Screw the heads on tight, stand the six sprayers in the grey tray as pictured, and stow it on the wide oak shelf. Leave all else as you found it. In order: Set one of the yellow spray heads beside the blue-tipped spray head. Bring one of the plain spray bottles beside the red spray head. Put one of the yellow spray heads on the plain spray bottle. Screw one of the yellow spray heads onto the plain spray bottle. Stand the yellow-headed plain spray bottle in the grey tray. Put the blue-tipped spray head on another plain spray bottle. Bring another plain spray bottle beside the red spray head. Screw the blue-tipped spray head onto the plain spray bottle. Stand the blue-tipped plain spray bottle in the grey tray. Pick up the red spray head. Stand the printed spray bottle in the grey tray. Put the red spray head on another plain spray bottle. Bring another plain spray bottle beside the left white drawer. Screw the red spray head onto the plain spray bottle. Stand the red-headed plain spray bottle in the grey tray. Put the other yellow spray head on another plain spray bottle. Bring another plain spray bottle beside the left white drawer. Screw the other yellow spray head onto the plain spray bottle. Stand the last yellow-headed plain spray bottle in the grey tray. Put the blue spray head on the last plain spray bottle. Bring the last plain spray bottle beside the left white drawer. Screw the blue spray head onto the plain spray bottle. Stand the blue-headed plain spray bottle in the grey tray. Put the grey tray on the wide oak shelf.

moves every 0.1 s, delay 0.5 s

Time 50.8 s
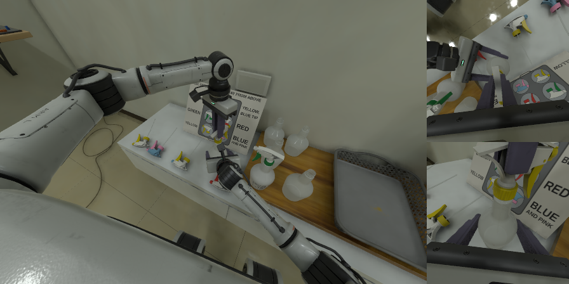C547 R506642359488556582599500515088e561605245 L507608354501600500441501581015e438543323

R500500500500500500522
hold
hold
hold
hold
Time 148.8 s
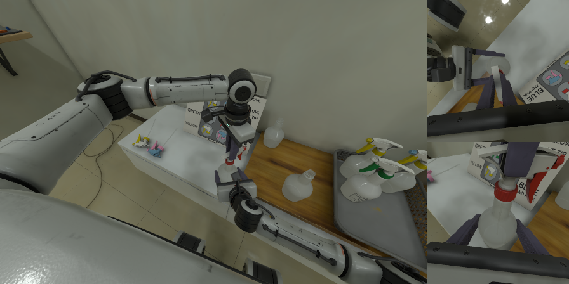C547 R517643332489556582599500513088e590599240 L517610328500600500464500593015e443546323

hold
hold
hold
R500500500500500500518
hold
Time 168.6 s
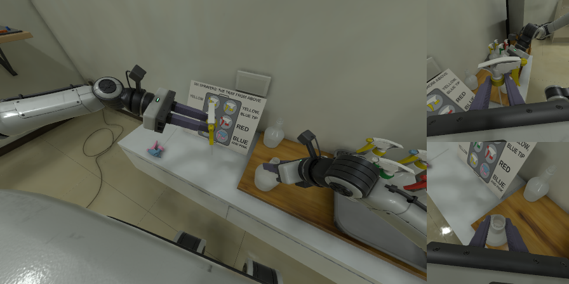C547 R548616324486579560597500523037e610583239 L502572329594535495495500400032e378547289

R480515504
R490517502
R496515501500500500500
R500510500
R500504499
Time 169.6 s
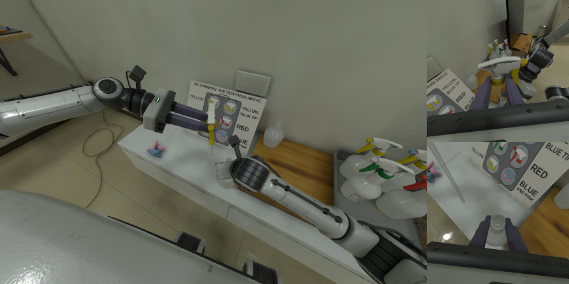C547 R517627331491579561599500515037e586592253 L502572329594535495495500400032e378547289

R500501500500500500540
R500501500500500500540
R500501500500500500540
R500500500500500500540
R500499500500500500537
hold
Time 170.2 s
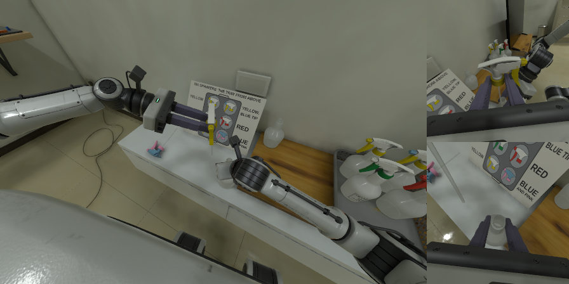C547 R517628331491579561599500515045e586592253 L502572329594535495495500400032e378547289

hold
R500500500
hold
hold
R500502501501500500500 L503500500
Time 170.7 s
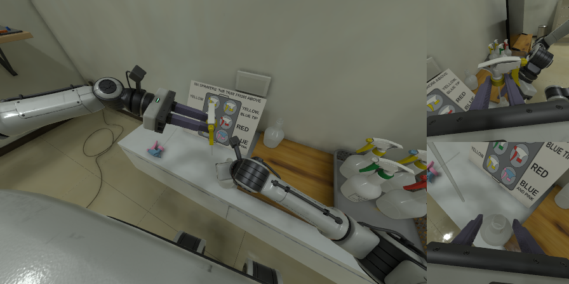C547 R517628331491579561599500515094e586592253 L502572329594535495495500400032e378547289

R500506501503500500500 L507500500
R501512501506500501500 L513500500499500500500
R500517501510500502500 L520500501
R500519501512500502500 L524500501499501500500
R500520501512500502500 L524500501498501500500
R499518501511500502500e503510481 L521500501
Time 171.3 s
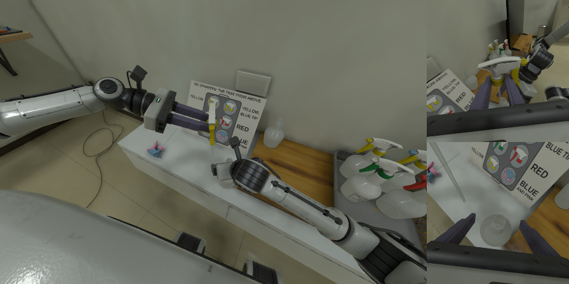C547 R517629331491578563599500515114e586593252 L504572329594535495495500400032e379547290

R500515500510500502500e502508484 L517500501499500500500
R500511500507500501500 L513500500
R500508500505500501500 L509500500
R499504500 L504500500
R500502499 L501500500499500500500
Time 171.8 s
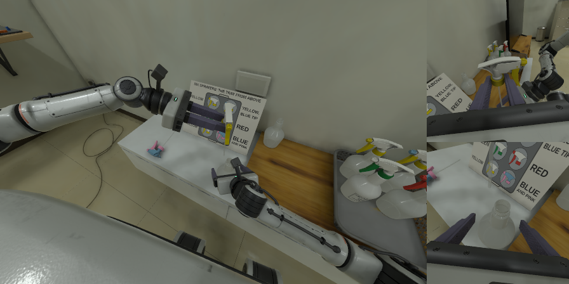C547 R517639332489563577599500515114e588599241 L516572329593535493494497400032e386551299

hold
hold
hold
hold
hold
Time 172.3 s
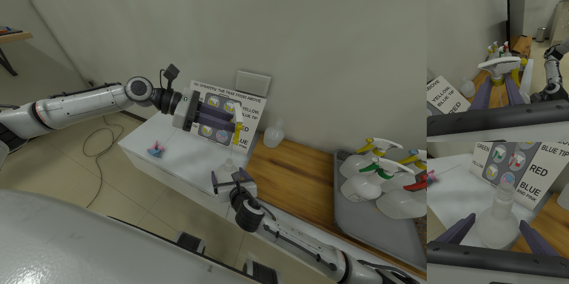C547 R516643332488556582599500515114e588602237 L520572329593535493494496400032e389552301

R500501501
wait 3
R500500500500500500468 L499506500500499500500
L498513500500498500500
L498521500
L499527500e499508497
L500534499e501511498
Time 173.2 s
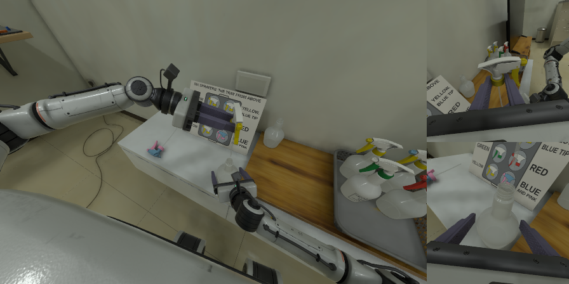C547 R516643332488556582599500515114e588602237 L520572329593535493494496400032e389552301

L500538499e502515497
L500539499e503517497
L500537499e503516497
L500534499e504516497
L500529500e503514496
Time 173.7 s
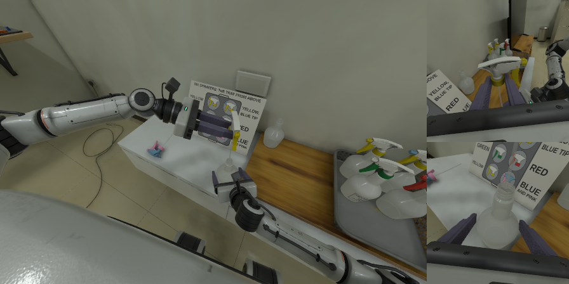C547 R516643332488556582599500515095e588602237 L519583329594535494496496400032e389556300

L500523500e503511497
R500500500 L500517500e503509498
L500512500e501506498
L500507500e501503499
L500503501e500501500
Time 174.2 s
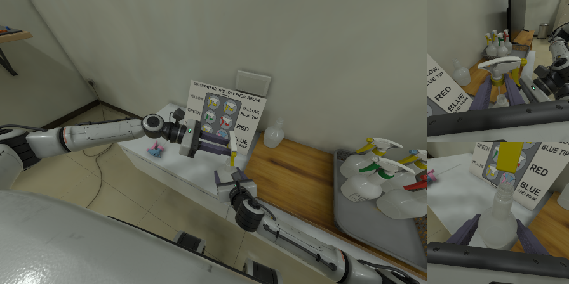C547 R516643332488556582599500515088e588602237 L519603328594535494495496400032e391565298

L500501500
hold
hold
L500502498500500496500
L499505498500499493500
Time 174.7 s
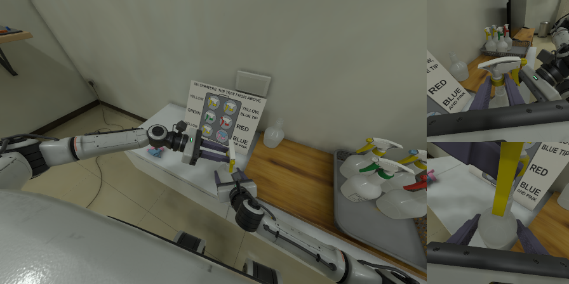C547 R517643332488556582599500515088e588602237 L519610328594535494496496400032e392569297

L499509499500499494500
L500511499
L500512500
L500510500
L500506500
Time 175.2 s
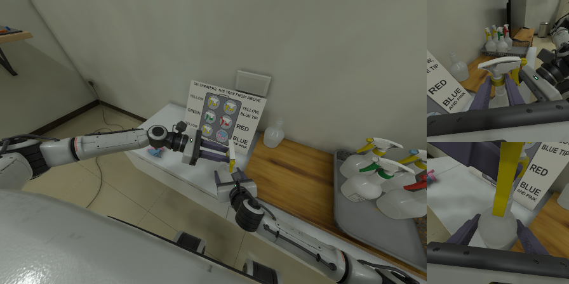C547 R516643332488556582599500515088e588602237 L519611328595531494495496400032e392572295

L500503500
hold
L500501500
hold
hold
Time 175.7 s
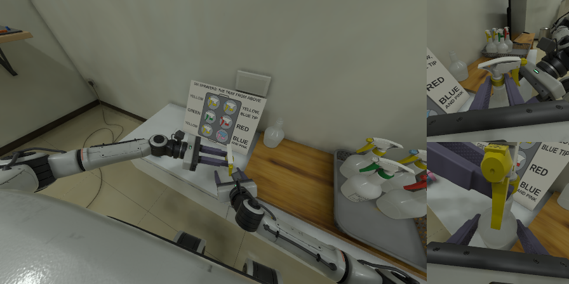C547 R516643332488556582599500515088e588602237 L519616328596528495496496400032e393576293

L500500500500500500510
L500500500500500500507
hold
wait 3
L496499500
L488497501
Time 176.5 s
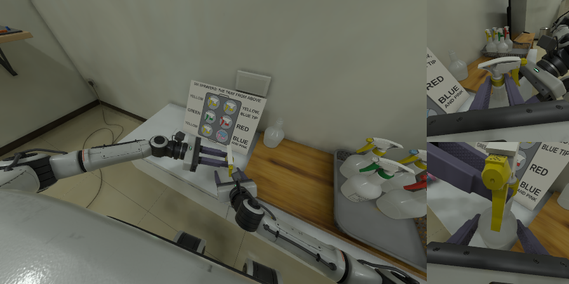C547 R516643332488557582599500515088e588602237 L519617328596528495496496400040e393576293

L476493502e485486493
L464489503500500501500e478482487
L459484500499498505500e472473484
L461481493497495512500
L468481489497494516500
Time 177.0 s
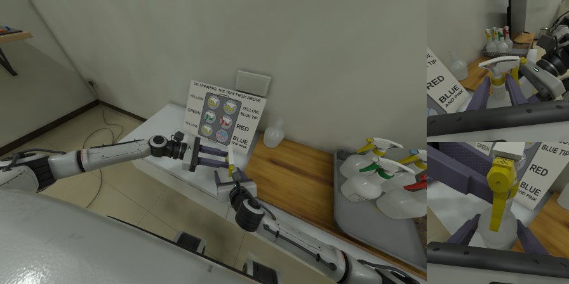C547 R516643332488556582599500515088e588602237 L517616328596528495496496400039e392576292

L478484490496494515500
L487489493494494513500
L492492495493494511500
L495493496493493510500
L498494497492493510500
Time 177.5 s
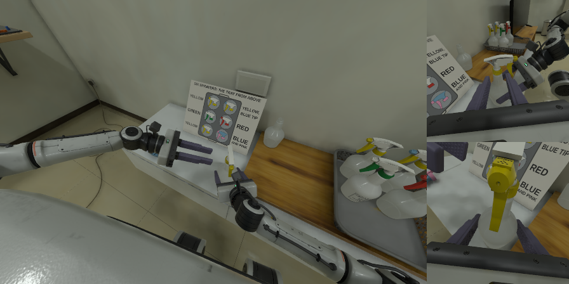C547 R516643332488556582599500515088e588602237 L495607326589545501505493400039e377556285

L500495498491491511500
L501495499490490512500
L502495499489488513500
L504495500489486513500
L506495501488484514500
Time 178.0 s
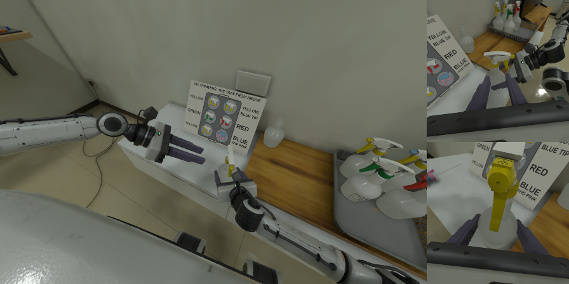C547 R517643332488556582599500515088e588602237 L492603323579562505518484403039e375547284

L509496501486481515500
L512496502485478517500
L516497502485476518500
L520497502485474518500
L523498504486473517500e563487536
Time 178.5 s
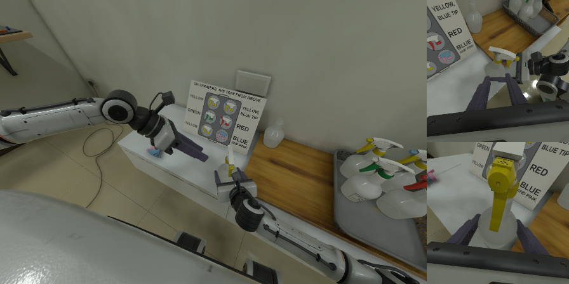C547 R516643332488556582599500515088e588602237 L494600323559580507546474415039e383551295

L526500505489472517500e563484529
L528501506492472517500e566486522
L527503505495474515500
L523504504498478512500
L516511503500485508500
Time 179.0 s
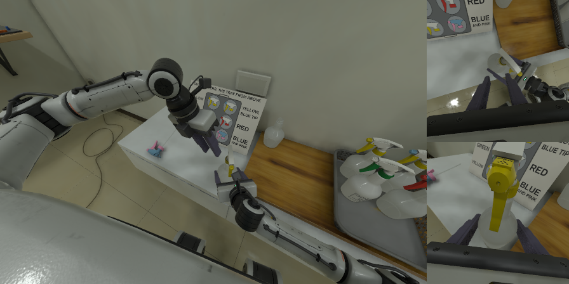C547 R516643332488556582599500515088e588602237 L503598325527596502586477454039e413551317

L508520502500493504500
L503523501500498501500
L501518500
L500510500
L500504500
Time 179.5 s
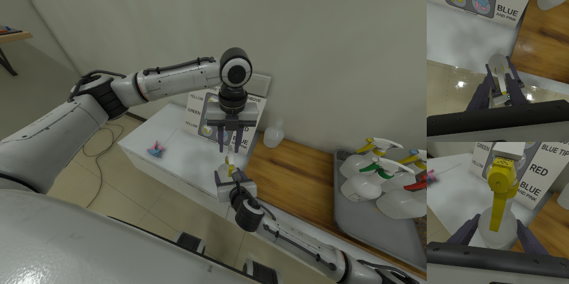C547 R516643332488556582599500515088e588602237 L516601327500600500600500496039e442546323

hold
hold
hold
L499500501500500500461
L499499501500500499500
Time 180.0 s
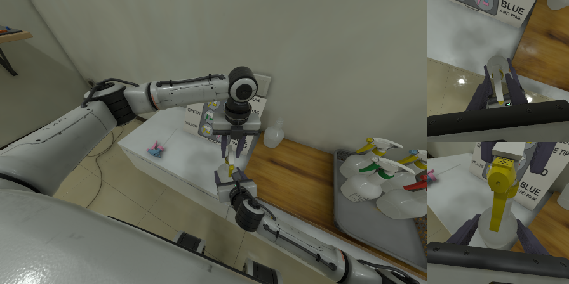C547 R516643332488556582599500515088e588602237 L517609328499600500600501498039e443550323

hold
L500500500500502500500
L500500500500512500500
L500500500500525500500
L500500500500539500500
L500500500500548500500e501493501
L500500500500552500500
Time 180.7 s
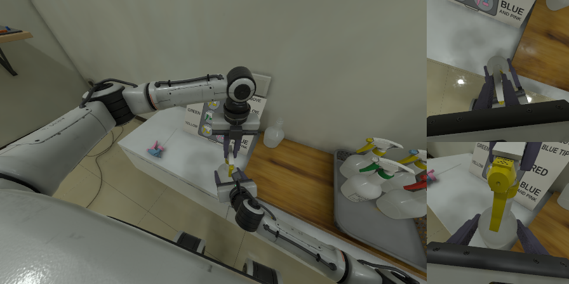C547 R517643332488556582599500515088e588602237 L517608328500600500600500498015e442550323

L500500500501553500500
L500501500501553500500
L500501500500553501500
L500500501500553501500
L500500500500553500500e501493501
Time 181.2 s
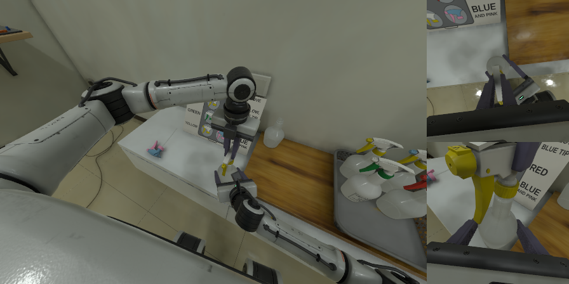C547 R516643332488556582599500515088e588602237 L517609328500600500578500438015e442548323

L500500500501553500500
L500500500501553500500
L500500500500553500500
L500500500500553500500
L500500500501553500500
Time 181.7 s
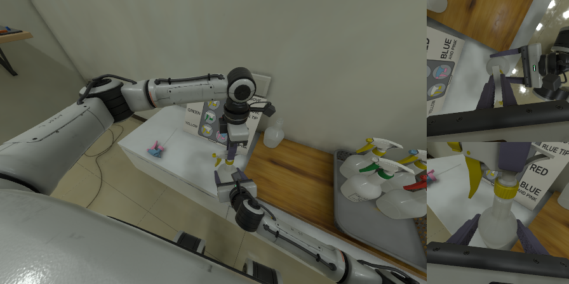C547 R516643332488556582599501515088e588602237 L517609328500600500489500401015e442547323

L500500500501554500500e499496500
L500501500500554500500
R500500500500500500500 L500501500500553500500
L500501500500553500500
L500500500500553500500e501494501
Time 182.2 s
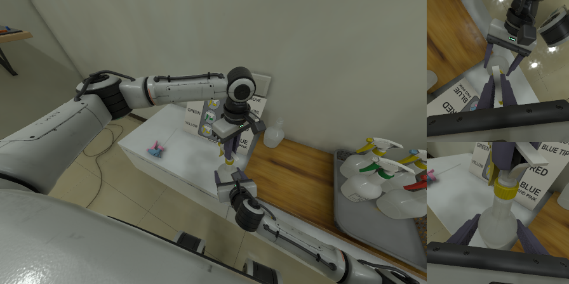C547 R516643332488556582599500515088e588602237 L517609328500600500410500456015e442546323

L500500500500553500500
L500500500500551500500
L500500500501543500500
L500500500500532500500
L500500500500518500500
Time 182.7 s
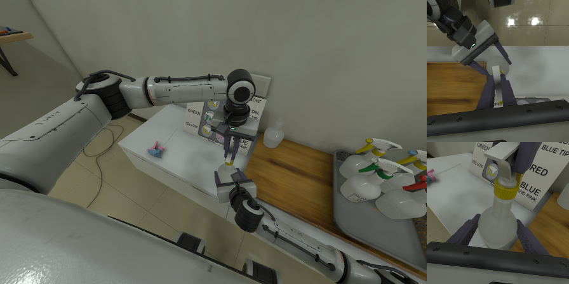C547 R517643332488556582599500515088e588602237 L517610328500600500415500553015e442544323

hold
L500500500
hold
R500500500500500500522
hold
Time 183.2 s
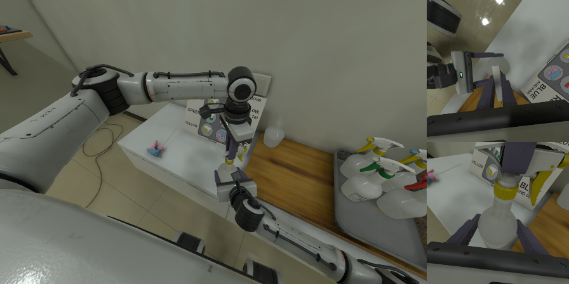C547 R516642332488556582599500515088e588602237 L517608328500600500477500597015e442543323

hold
hold
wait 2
L500500500500498500500
L500499500500488500500
L500498500500475500500
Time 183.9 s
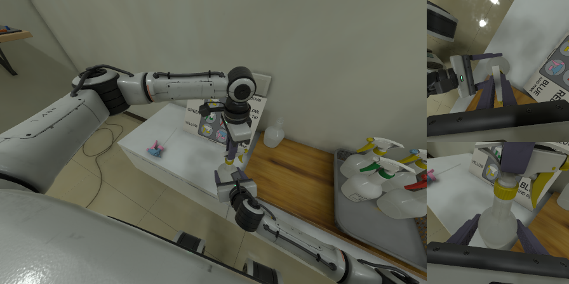C547 R516642332488556582599500515109e588602237 L517608328500600500479500598015e442543323

L500498500500461500500e500497500
L500499500500451500500
L500500500500446500500
L500501500500446500500
L500500500500446499500
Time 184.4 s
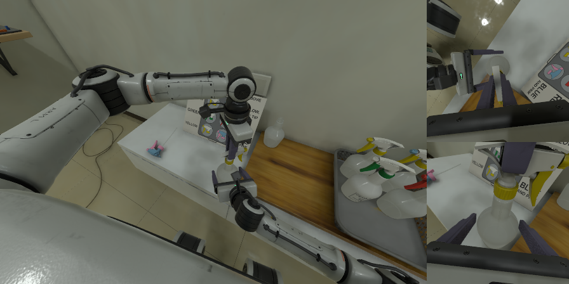C547 R516642332488556582599500515110e588602237 L517608328500600500454500589015e442543323

L500500500500446499500e499500500
L500500500500446500500
L500499500500445500500
L500500500499445500500
L500500500499446500500
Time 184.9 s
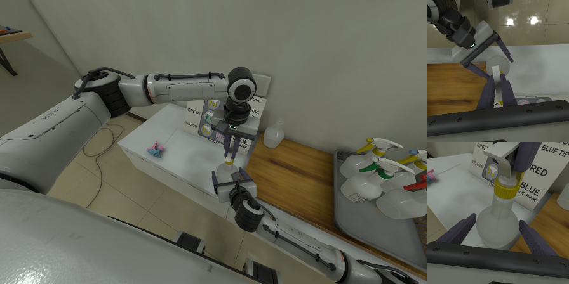C547 R516643332488556582599500515110e588602237 L517609328500600500402500518015e442545323

L500500500500446500500e501500500
L500500500500446500500
L500499500500446500500
L500500500500446500500
L500500500500446500500
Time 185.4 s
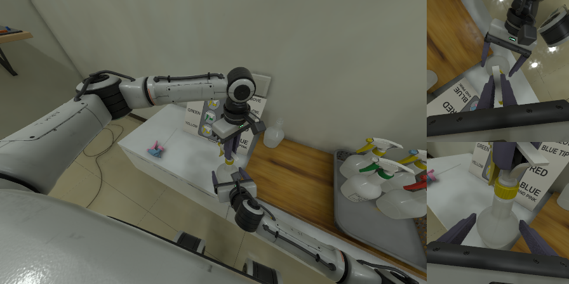C547 R516643332488556582599500515110e588602237 L517609328500600500443500418015e442546323

L500500500500446500500e500500500
L500500500500445500500
L500499500500445499500
L500500500500446499500
L499500500499446500500
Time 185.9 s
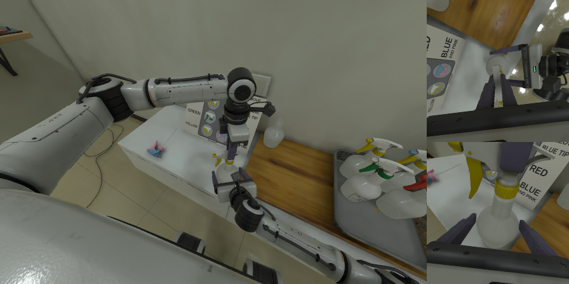C547 R516643332488556582599500515110e588602237 L517609328500600500531500405015e442548323

L500500500499446500500e502501500
L500500500500446500500
L500500500500446500500
L500500500500447499500
L500501500500456499500
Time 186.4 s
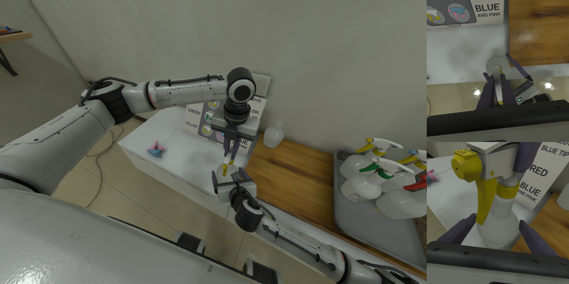C547 R516643332488556582599500515110e588602237 L517609328500600500598500478015e442550323

L500501500500468500500
L500501500500482500500
hold
hold
L500500500500500500500
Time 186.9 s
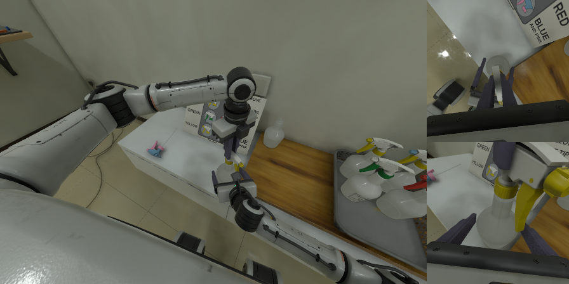C547 R516643332488556582599500515110e588602237 L517609328500600500573500568015e442552322

R500500500500500500471
hold
hold
hold
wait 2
L500500500500502500500
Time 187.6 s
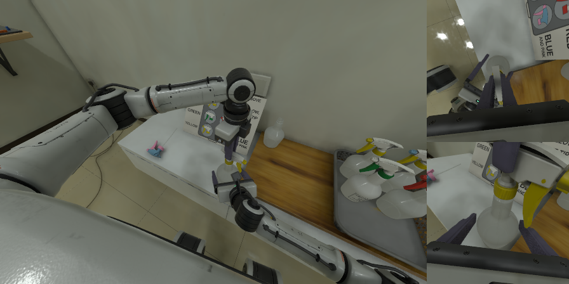C547 R516643332488556582599500515110e588602237 L517609328500600500561500579015e443553322

L500500500500513500500
L500500500500526500500e500494501
R500500500500500500504 L500500500500539500500
L500500500500549500500
L500500500500553501500
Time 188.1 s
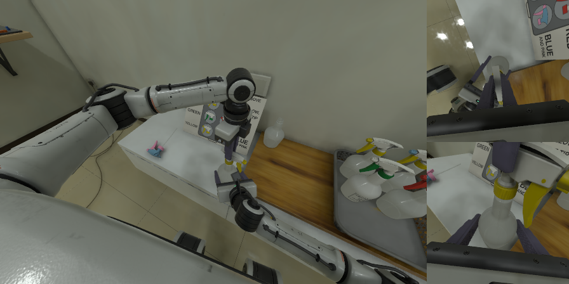C547 R516643332488556582599500515088e588602237 L517609328500600500562500578015e443553322

L500500500500554501500
L500500500500555500500e500494501
L500500500500555500500
L500500500500554501500
L500500500500554501500
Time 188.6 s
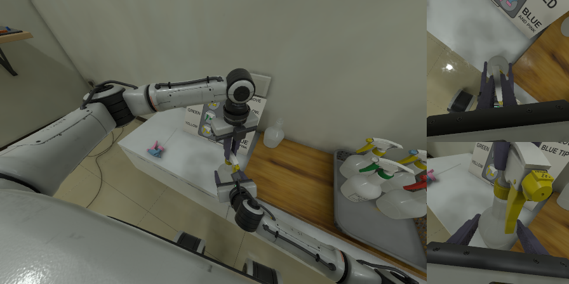C547 R516643332488556582599500514088e588602237 L517609328500600500599500514015e442551323

L500500499500554500500
L500500499500554500500e501493501
L500500500500555501500
R500500500 L500500500500555501500
L500500500500554501500
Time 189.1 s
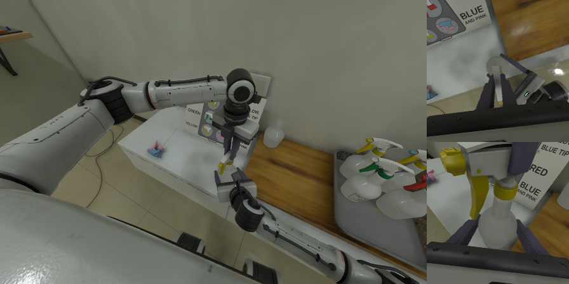C547 R516643332488556582599501514088e588602237 L517609328500600500562500422015e442549323

L500500500500554500500
L500500500500554500500
L500500500501555501500e502493501
L500500500501555501500
L500499500500554500500
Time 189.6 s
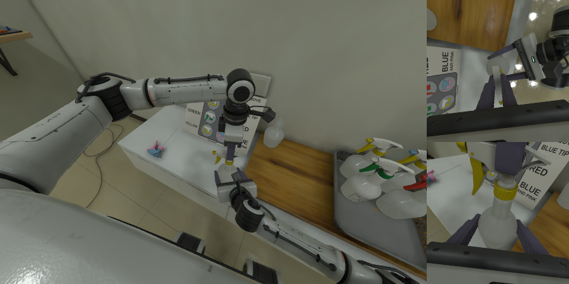C547 R516643332488556582599501514088e588602236 L517610328500600500465500406015e442547323

L500499500500554500500
L500500500501555501500
L500500500501555501500e500496500
L500500500500552500500
L500500500500540500500
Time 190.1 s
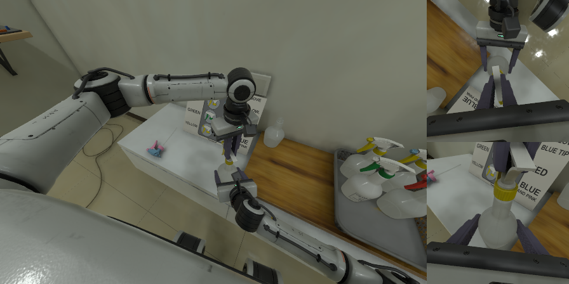C547 R517642332488556582599500514088e588602237 L517609328501600500402500482015e442544323

L500500500500527500500
L500499500500522500500
L500499500500521500500
L500500500500522501500
L499500500500522501500
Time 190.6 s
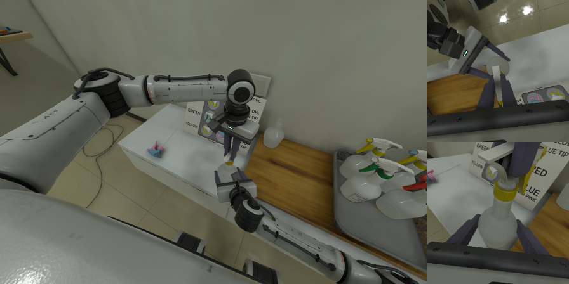C547 R517643332489556582599500514088e588602237 L517610328500600500428500569015e442544323

L499500500501518501500e500496500
L500500500501512500500
L500500500500509501500
L499500499500509501500
L499500499500510501500
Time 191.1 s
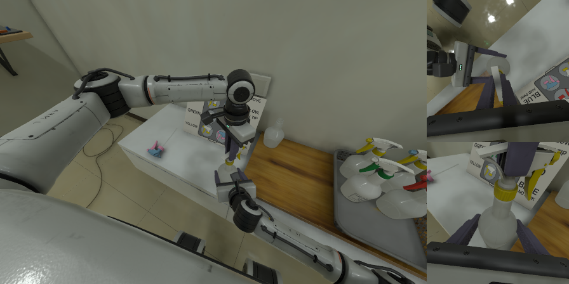C547 R517643332490556582599500512089e587602237 L517610328500600500458501591016e442544323

L499500500500510501500
hold
L500500499500505500500
hold
hold
